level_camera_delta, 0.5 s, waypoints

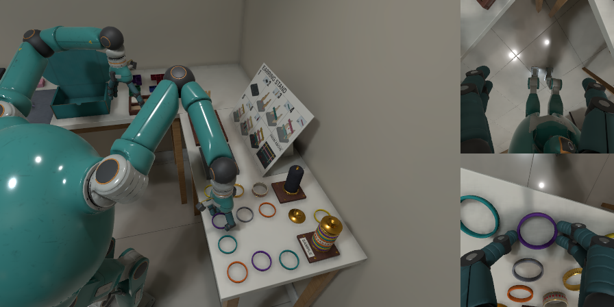R 12 741 472, 0 100 1, -55 -1 83, 54, tips 0 -37 145, 12 35 146, -12 34 146. L -367 568 874, 0 100 0, 89 0 -45, 126, tips 0 75 145, 12 -74 147, -12 -74 147. Base. Camera 758, 4 69 73, 100 -6 0

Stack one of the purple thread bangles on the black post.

R515465510500500501496t500502500i500499500m500498500 L500500500 B500500500
